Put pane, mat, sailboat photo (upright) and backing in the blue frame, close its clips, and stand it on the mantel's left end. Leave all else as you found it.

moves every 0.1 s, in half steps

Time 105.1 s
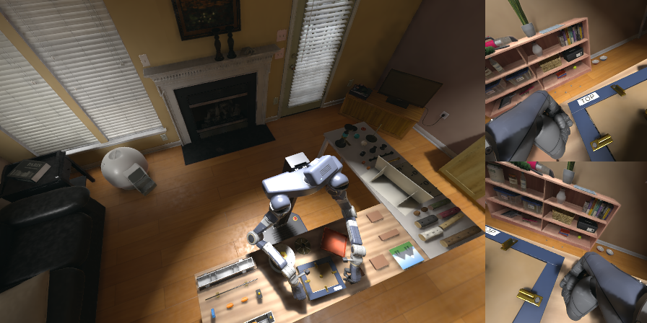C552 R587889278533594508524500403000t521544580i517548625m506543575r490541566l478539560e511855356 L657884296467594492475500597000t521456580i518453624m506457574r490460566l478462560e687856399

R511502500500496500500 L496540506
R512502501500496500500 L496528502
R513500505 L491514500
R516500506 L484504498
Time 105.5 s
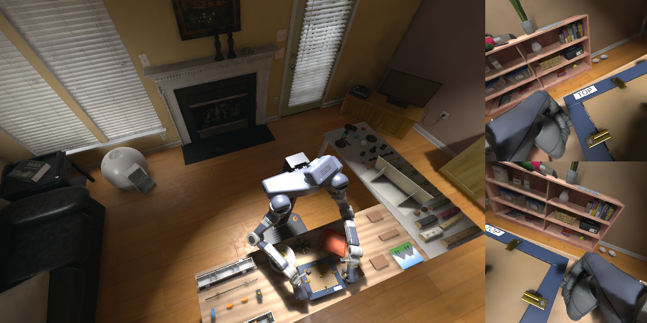C552 R590889278533594509526500403000t521544580i517548625m506543575r490541566l478539560e512855355 L656889296467594492474500597000t521456580i518453624m506457574r490460566l478462560e685858401

R519498507 L479498498
R524498509 L477496497498500501500
R523492512 L475490498
R522484514 L475482503
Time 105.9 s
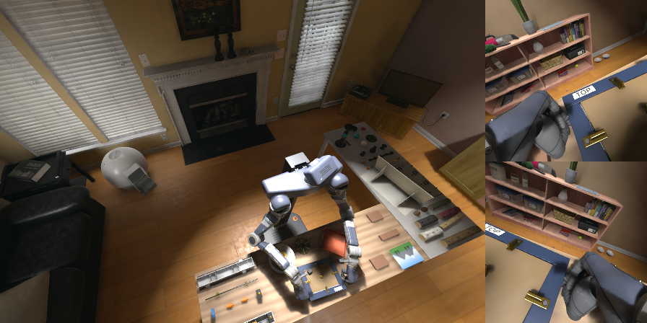C552 R590888277531595508525500403000t521544580i517550625m506543575r490541566l478539560e513855354 L655889295469595491472500596000t521456580i517450625m506457574r490460566l478462560e684858400

R521468517e496490486 L476468504e508492490
R522456519e494486481 L476456506e514488487
R523448516502494495500 L476446506500502504500i500503499
R525442513 L478440505
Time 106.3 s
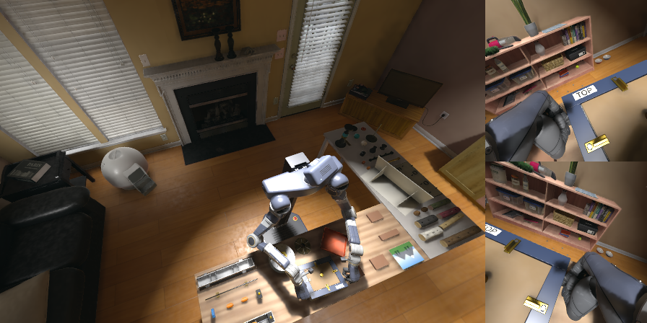C552 R591879278531595508525500403000t521544580i516552626m506543575r490541566l478539560e511853351 L655880296469595491471500596000t521456580i517450625m506457574r490460566l478462560e687856398

R524440515500492496500 L477438508497502503500
R522442519i501495498 L475440513497502503500i501504499
R520446524i501494498 L473444519500500504500
R518450529502492495500i502491497e494480481 L472448521i501505498
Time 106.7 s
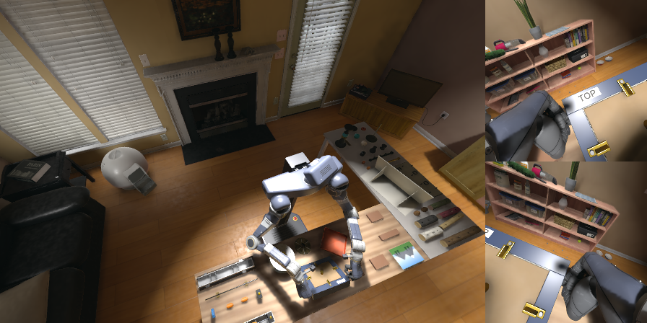C552 R591868279531595508527500404000t521544580i516552626m506543575r490541566l478539560e510849346 L655868299469595490469500595000t521456580i517449625m506457574r490460566l478462560e689854396

R517456532i502489497 L471456524i501506498
R516462535i502490497 L470462527497502503500
R517472532502494495500i501492497 L471472524e505496498
R517482527i501495498 L471480518i501507498
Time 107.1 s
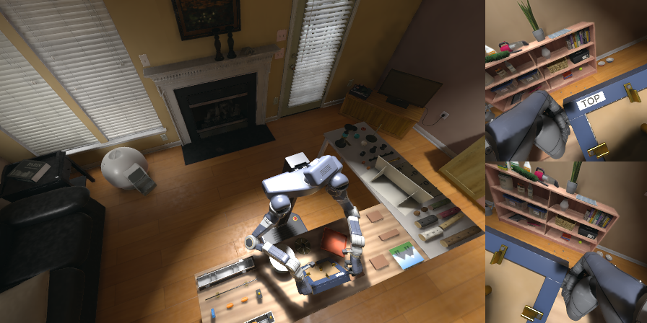C552 R590861283531595509528500404000t521544580i517548624m506543575r490541566l478539560e507846345 L654861304470595489467501595000t521456580i517450625m506457574r490460566l478462560e690853396

R519488522 L474490510
Li501507497
Ri501494498 Li501505498
hold
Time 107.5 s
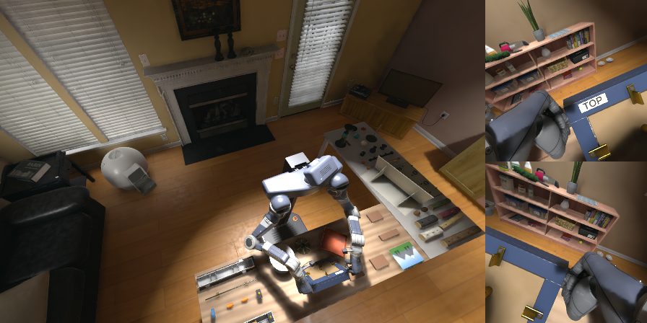C552 R589861284531595509528500404000t521544580i517547624m506543575r490541566l478539560e507846345 L654861304470595489467500595000t521456580i517454624m506457574r490460566l478462560e691853396

Ri501495498 L475496503
R521496517 L474496505
R517492527 L472492515
R513486543 L468488530500504504500
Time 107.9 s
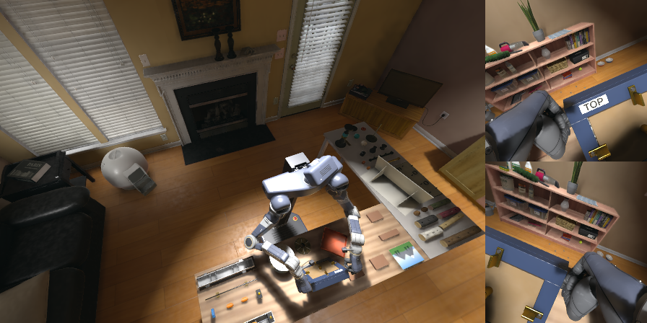C552 R589860286531595509529500404000t521544580i518545624m506543575r490541566l478539560e507846346 L653860306470595489468500595000t521456580i518454624m506457574r490460566l478462560e691853397

R508484560i501496499 L461484549
R503484575e489510529 L457486561
R501490581i500498499e489512538 L456492568
R503496580503494497500i500498499 L455498566
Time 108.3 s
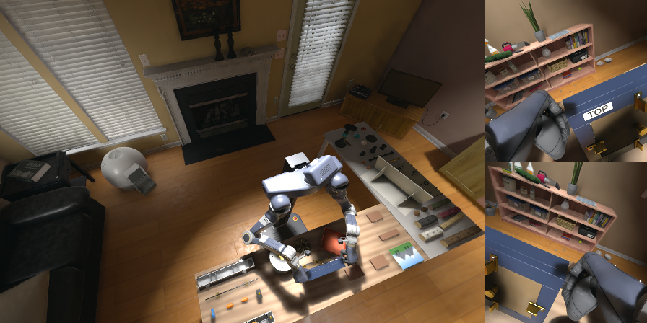C552 R585857298531595509528499404000t521544580i517546624m506543575r490541566l478539560e503848353 L649857319470595488467501594000t521456580i518454624m506457574r490460566l478462560e688856402

R505502570 L459504556
R510506557i500499500 L463508543
R515506542 L468508530i500499500
R516506530 L473508519
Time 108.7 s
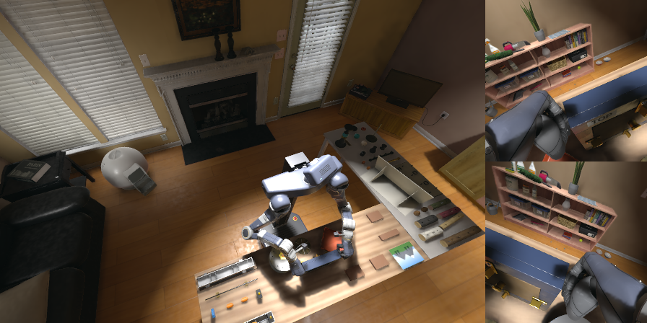C552 R582857306531595509529499404000t521544580i517547624m506543575r490541566l478539560e502851362 L646857327470595489467501594000t521456580i518454624m506457574r490460566l478462560e684860409

R511504519 L483506510i500498500
R504504514 L493506508i500501499e500502511
R499504507i500499499 L500504509i500500499
R493502503i500499500 L509502509
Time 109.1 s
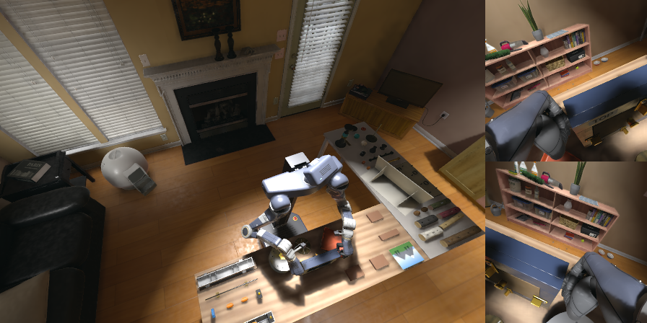C552 R582858307532594510531500405000t521544580i518546623m506543575r490541566l478539560e502852364 L647858328468594489469500595000t521456580i518455623m506457574r490460566l478462560e684861411

R487502499i500501500 L515502509
R484500498i500501501 L514500507i500498501
L509498505
Ri500501501
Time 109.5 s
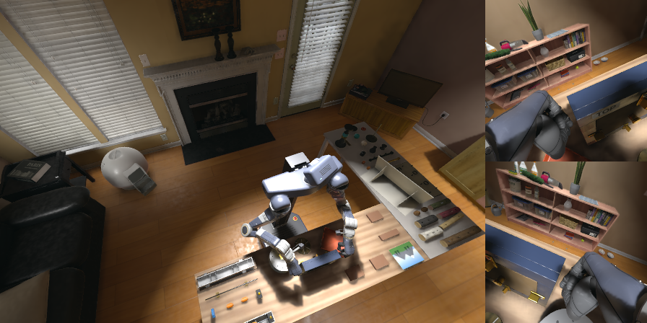C552 R579858307533594511531500405000t521544580i518547624m506543575r490541566l478539560e501852367 L649858329468594490469500595000t521456580i518454624m506457574r490460566l478462560e684862413

Li499498501
hold
hold
R499492503e495490498 L499494503
R499484503e495482498 L499486503e503486501
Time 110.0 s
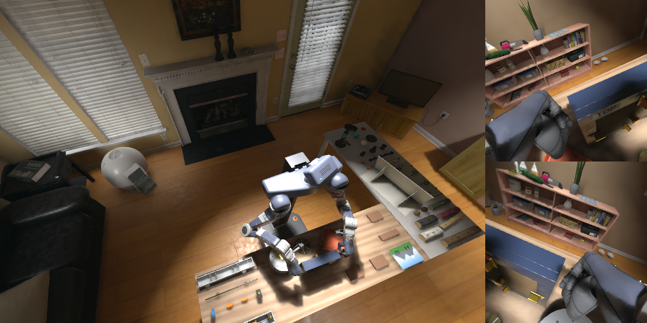C552 R579857307532594511531500405000t521544580i518546624m506543575r490541566l478539560e501851366 L649858329468594490469500595000t521456580i517453624m506457574r490460566l478462560e684861413

R501476502e498476501 L499476503e501476502
R501468502e500468500 L501468502e500468500
R501460502e500462500 L501460502e500462500
R501454502e498456496 L501454502e503456497
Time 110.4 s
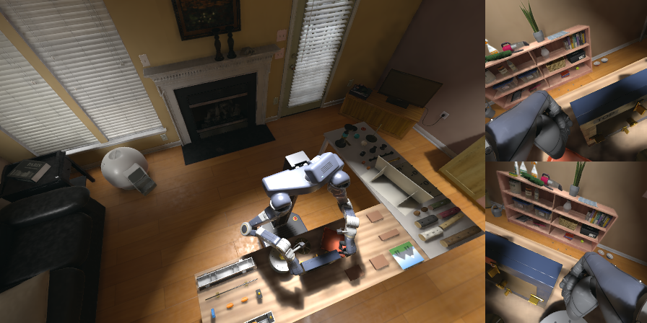C552 R579850307532594511531500405000t521544580i518546624m506543575r490541566l478539560e500844366 L649851329468594490469500595000t521456580i517453624m506457574r490460566l478462560e684854413

R501446502e499452492 L499446503e509452491
R499448503e499454494 L499448503e507452492
R499452503e498456496 L501452502e503456497
R499456503e499458498 L501456502e500458500
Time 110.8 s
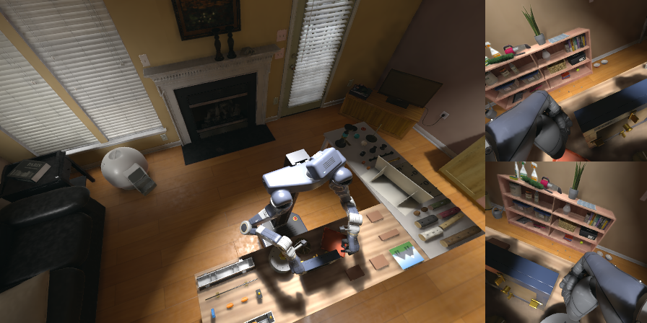C552 R579839307532594511531500405000t521544580i518546624m506543575r490541566l478539560e500834365 L649840329468594490469500595000t521456580i517453624m506457574r490460566l478462560e685844412

R501458502e500458500 L499458503e500458500
R501458502e500458500 L499458503e500458500
R501460502e501460502 L501460502e499460503
R499458503e500460500 L501458502e500460500
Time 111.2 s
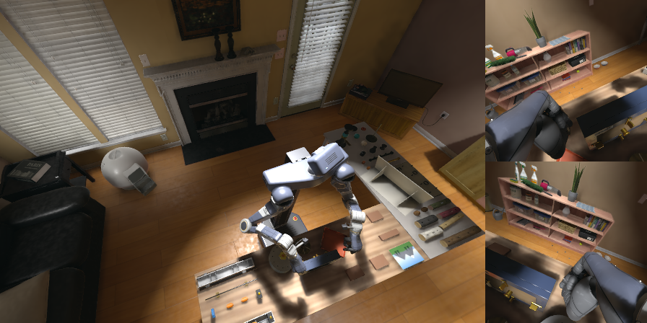C552 R579830307532594511531500405000t521544580i518546624m506543575r490541566l478539560e500824365 L649831329468594490469500595000t521456580i517453624m506457574r490460566l478462560e685835412

R499458503e500460500 L501458502e500460500
R501456502e499458498 L499458503e500458500
R501458502e501458502 L499460503e499460503
R499458503e501458502 L499458503e498458501
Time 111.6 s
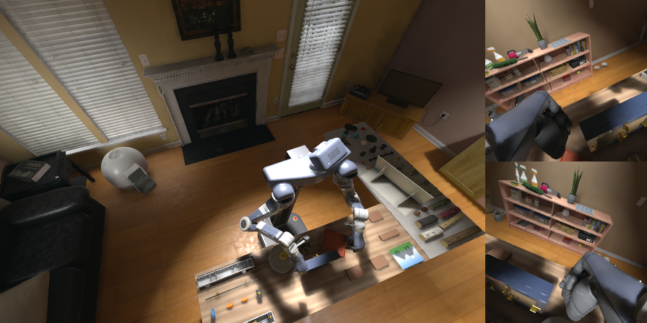C552 R579821307532594511531500405000t521544580i518546624m506543575r490541566l478539560e500815365 L649822329468594490469500595000t521456580i517453624m506457574r490460566l478462560e685826412

R499458503e500458500 L501456502e502458499
R501456502e499458498 L501456502e503458497
R501458502e500460500 L499460503e500460500
R499460503e501460502 L499460503e499460503
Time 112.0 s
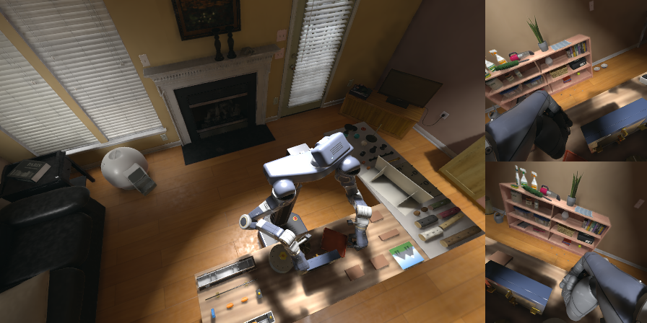C552 R579812307532594511531500405000t521544580i518546624m506543575r490541566l478539560e500806365 L649812329468594490469500595000t521456580i517453624m506457574r490460566l478462560e685816412

R499458503e500458500 L501456502e500458500
R501456502e499458498 L501454502e502458499
R501456502e499458498 L499458503e500458500
R499456503e500458500 L499458503e500458500
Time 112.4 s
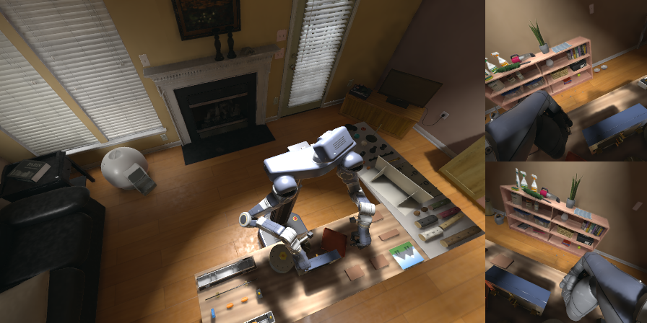C552 R579802307532594511531500405000t521544580i518546624m506543575r490541566l478539560e500797365 L649803329468594490469500595000t521456580i517453624m506457574r490460566l478462560e685807412

R499456503e500458500 L501456502e500458500
R502458504e500458500 L502458504e501458502
R502464504e502460504 L500464504e496462506
R499470503e502464510 L499470503e492466510
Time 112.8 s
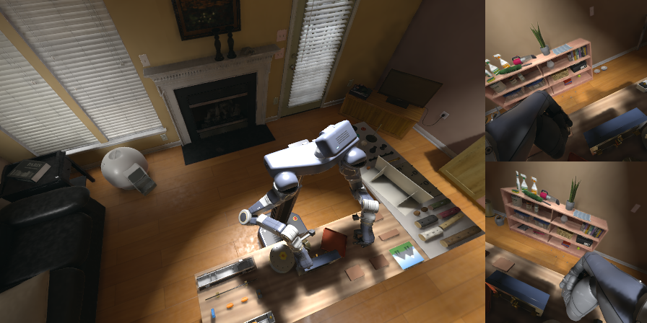C552 R579794307532594511531500405000t521544580i518546624m506543575r490541566l478539560e500788365 L649794329468594490469500595000t521456580i517453624m506457574r490460566l478462560e685798412

R499478503e501476508 L499478503e494476507
R499488503e501488502 L499488503e499488503
Re499498498 L501496502
hold
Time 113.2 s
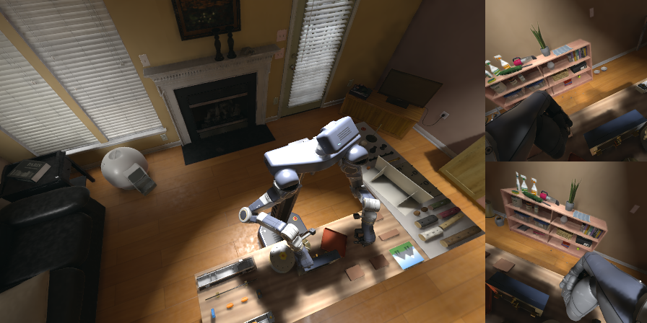C552 R579791307532594511531500405000t521544580i518546624m506543575r490541566l478539560e501784367 L649791329468594490469500595000t521456580i517453624m506457574r490460566l478462560e684795413

R501498502
hold
hold
R507506506498494501500
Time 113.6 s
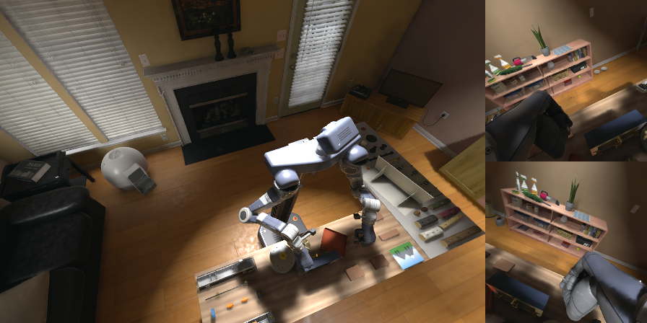C552 R579791307532594511531500405000t521544580i518546624m506543575r490541566l478539560e501784367 L649791329468594490469500595000t521456580i517453624m506457574r490460566l478462560e684795413

R517518508496488502500
R526534510494478505500
R535548510491470509500
R541552512491466509500
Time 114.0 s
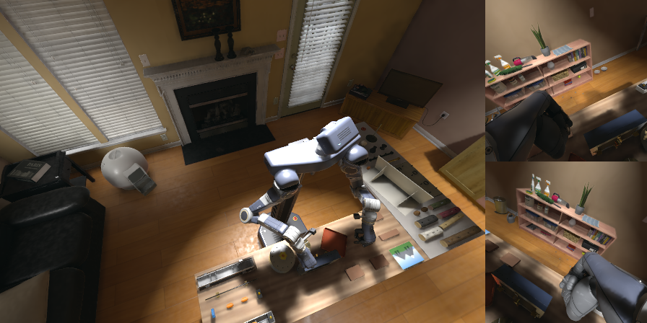C552 R584798308527596511545498411000t521544580i518546624m506543575r490541566l478539560e502786367 L649791329468594490469500595000t521456580i517453624m506457574r490460566l478462560e684795413

R542552514491466509500
R542552514490466507500
R542554516490466507500e503496479
R540554515491466509500e505494472
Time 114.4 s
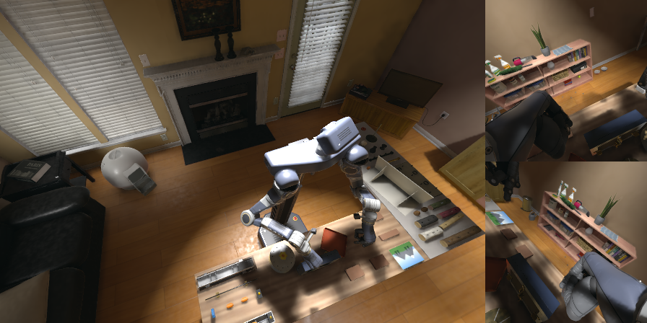C552 R593811311518598511567496426000t521544580i518546624m506543575r490541566l478539560e503786364 L649791329468594490469500595000t521456580i517453624m506457574r490460566l478462560e684795413

R540552515491466509500
R542552514492466506500
R542552514492466506500
R542552514490466507500
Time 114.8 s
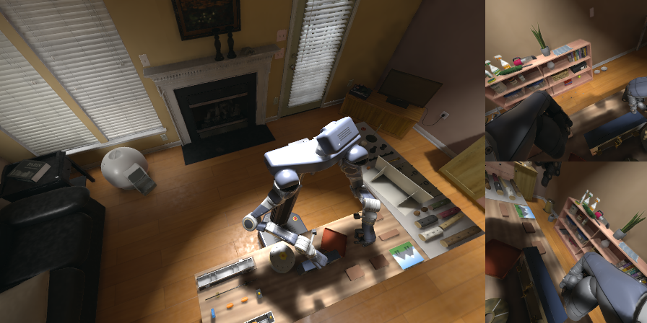C552 R602823313510599508584496447000t521544580i518546624m506543575r490541566l478539560e506785357 L649791329468594490469500595000t521456580i517453624m506457574r490460566l478462560e684795413

R542552514490466507500
R540554515491466509500
R538552516491468509500
R532540512494474505500
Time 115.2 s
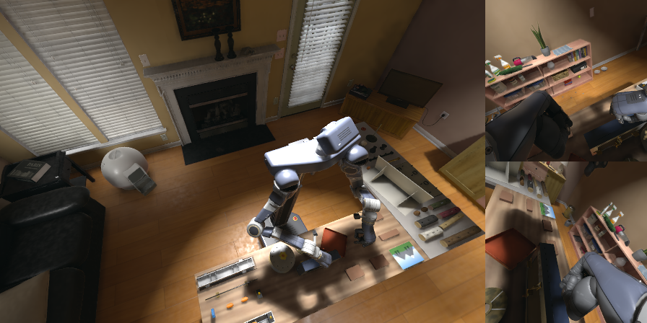C552 R611835316502600502595499470000t521544580i518546624m506543575r490541566l478539560e512785349 L649791329468594490469500595000t521456580i517453624m506457574r490460566l478462560e684795413

R522528510495478502500
R510514507496468502500
R502504504498452501500
R497498499500440500500
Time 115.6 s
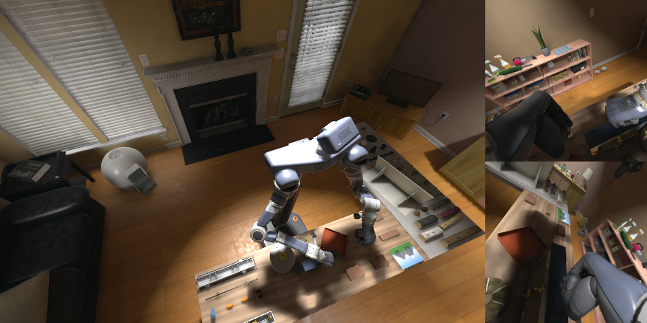C552 R614839317499600500600501496000t521544580i518546624m506543575r490541566l478539560e515781340 L649791329468594490469500595000t521456580i517453624m506457574r490460566l478462560e684795413

R498498501502432499500
R501496502501426497500
R502496504501424497500
R502498504500422500500
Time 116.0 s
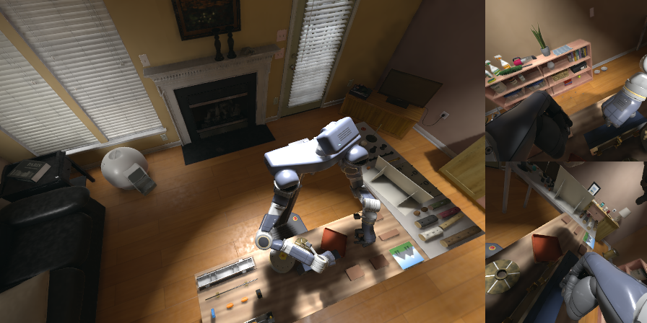C552 R614839317500600501588500548000t521544580i518546624m506543575r490541566l478539560e522775330 L649791329468594490469500595000t521456580i517453624m506457574r490460566l478462560e684795413

R499500503500422500500e566474452
R499498503499422498500
R501498502499422498500
R501498502500422500500
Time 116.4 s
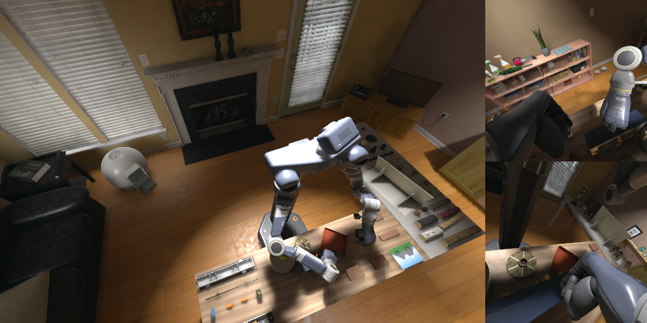C552 R614839317500600500546500589000t521544580i518546624m506543575r490541566l478539560e537770321 L649791329468594490469500595000t521456580i517453624m506457574r490460566l478462560e684795413

R499500503500424500500e582470474
R499500503500430500500
R499498503500436500500
R498498501500448500500
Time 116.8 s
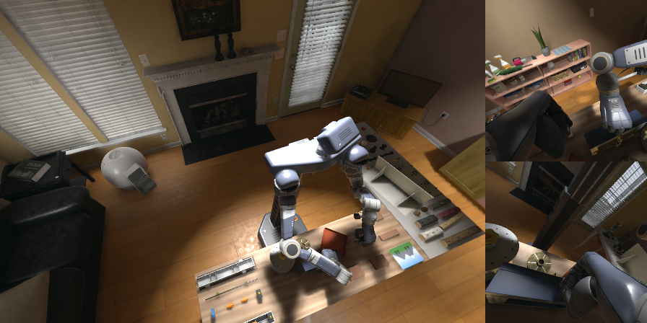C552 R614839317500600501494499600000t521544580i518546624m506543575r490541566l478539560e553765317 L649791329468594490469500595000t521456580i517453624m506457574r490460566l478462560e684795413

R496500502498458501500
R496500502498470501500
R499498503500482500500
R499498503500492500500
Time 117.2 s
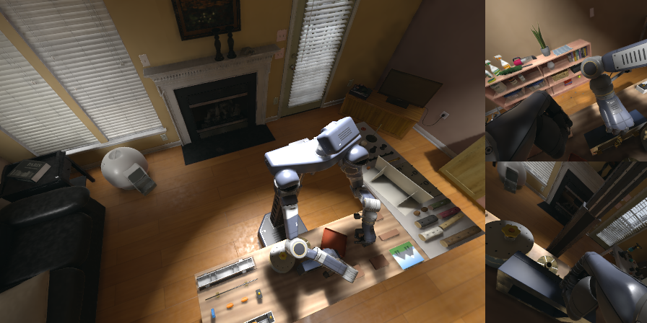C552 R614839317500600501471499596000t521544580i518546624m506543575r490541566l478539560e559763317 L649791329468594490469500595000t521456580i517453624m506457574r490460566l478462560e684795413

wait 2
R498500501
hold
Ri499502501
Rt499501507i499510503m500500504r500499500
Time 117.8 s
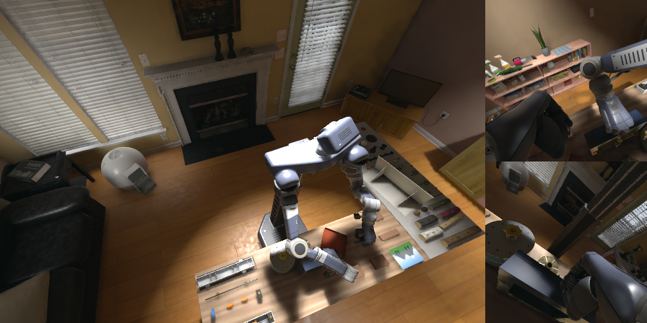C552 R614839317500600501470499595000t521544581i517548625m506543575r490541566l478539560e559763317 L649791329468594490469500595000t521456580i517453624m506457574r490460566l478462560e684795413

Rt498494527i499527505m499501520r499498513l501498505
Rt496470541i500545502m498529543r498509538l501500526
Rt495447533i503543498m498555543r497546552l497525546
Rt496454514i503526496m499551525r498561538l491558538
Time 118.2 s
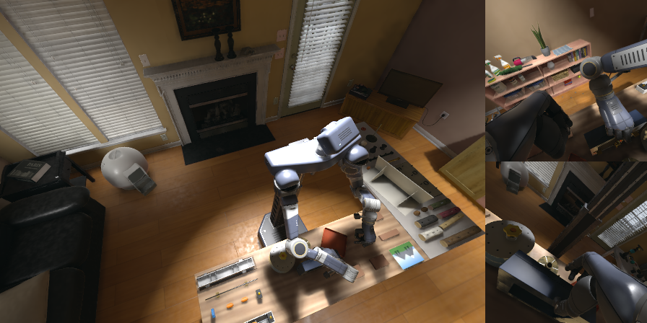C552 R614839317500600501470499595069t516505625i518596627m504583624r487567618l475551602e559763317 L649791329468594490469500595000t521456580i517453624m506457574r490460566l478462560e684795413

Rt498474500i502514496m500530506r500548514l492561513
Rt499490498i502507498m500515500r501525500l498537495
Rr500512498l502513494
Rl502506496
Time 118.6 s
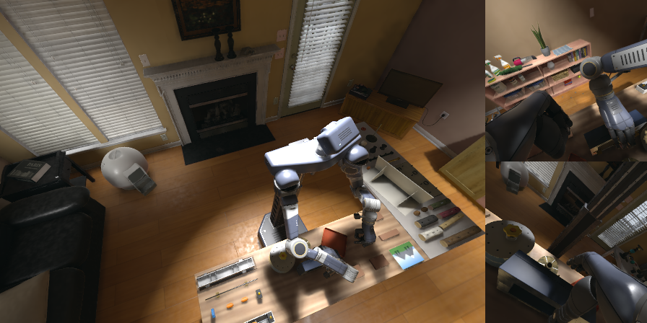C552 R614839317500600501470499595096t515488623i521606624m504605625r488606622l472602603e559763317 L649791329468594490469500595000t521456580i517453624m506457574r490460566l478462560e684795413

hold
R499502503t500509501i500496501m500495500r500495500l500496502
R496514502500498500500t500516501i500489501m500488500r500488500l500490505e509500500
R496528502t500515501i500487501m500488500r500488500l500489505e513506505
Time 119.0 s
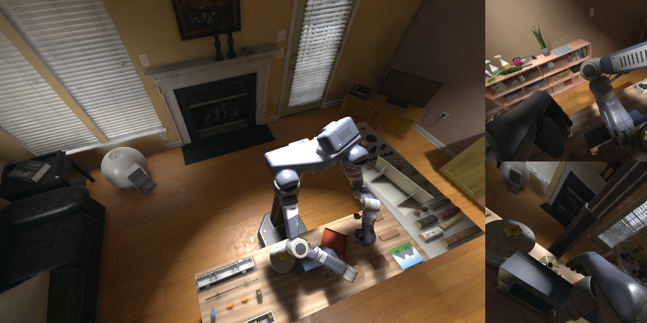C552 R614841317499600501469499595081t515500624i521597626m504597625r488598622l473593608e560763317 L649791329468594490469500595000t521456580i517453624m506457574r490460566l478462560e684795413

R498536501499498498500t500506500i500489500m500488500r500488500l500495502e517510508
R498538501t500504500i500496500m500495500r500495500l500497501
R498530501t500503500i500496500m500495500r500495500l500499500
R499520503t500506500i500498500m500499500
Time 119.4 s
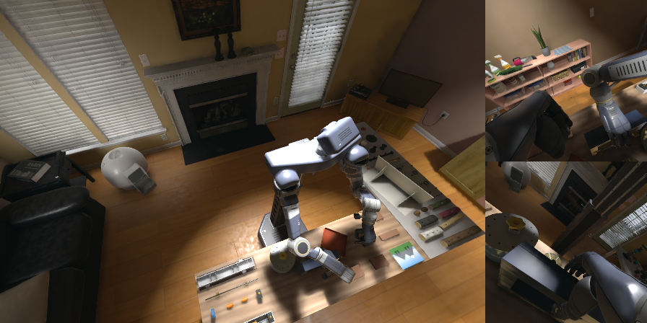C552 R614848317500600501468500595067t515506624i521589626m504588625r488589622l473589609e563766319 L649791329468594490469500595000t521456580i517453624m506457574r490460566l478462560e684795413

R499510503t501517499i500492500m500496499
Rt500504500i500498500m500498500
Rt500495500m500499500
Rt500490500i500502500
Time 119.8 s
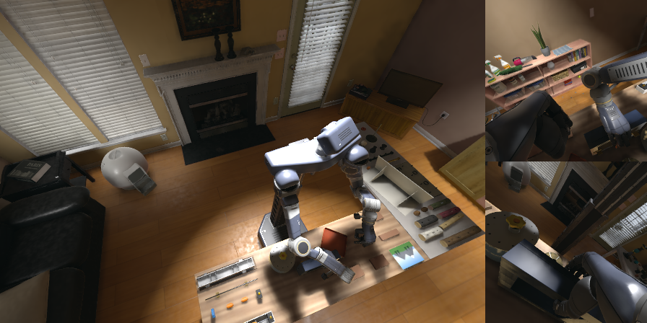C552 R614849317500600500468500595061t515510624i521586626m504586625r488588622l473589609e564766319 L649791329468594490469500595000t521456580i517453624m506457574r490460566l478462560e684795413

Rt500494500
Rt500498500
R496498502
hold
R496498502
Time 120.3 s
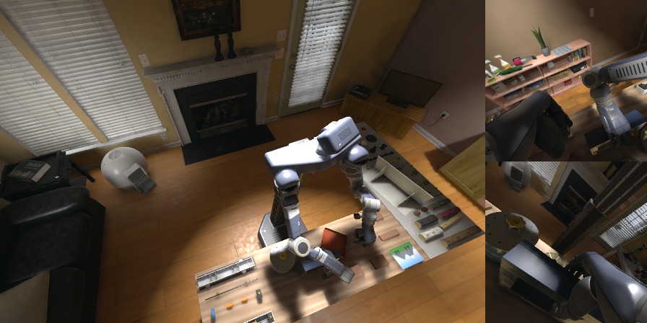C552 R614849317500600500468500595065t515506624i521586626m504586625r488588622l473589609e563766319 L649791329468594490469500595000t521456580i517453624m506457574r490460566l478462560e684795413

hold
hold
Rt500505500i500496500m500495500r500495500l500494500
hold
Rt500505500i500496500m500495500r500495500l500495500
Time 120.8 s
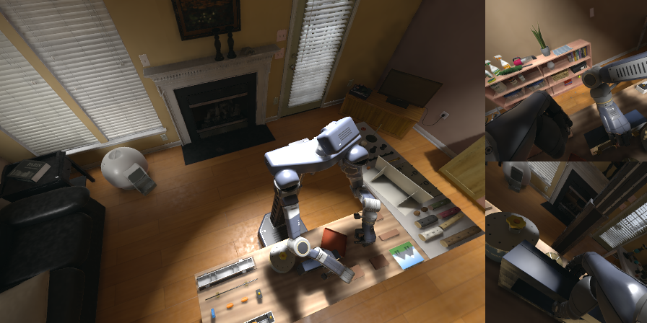C552 R614849317500600500468500595059t515510624i521584626m504583625r488584622l473584609e563766319 L649791329468594490469500595000t521456580i517453624m506457574r490460566l478462560e684795413

Rt500505500i500495500m500501500r500495500l500495500
Rm500501500r500495500l500495500
Rt500504500i500501500r500495500l500495500
Rt500507500i500496500m500497500l499500500
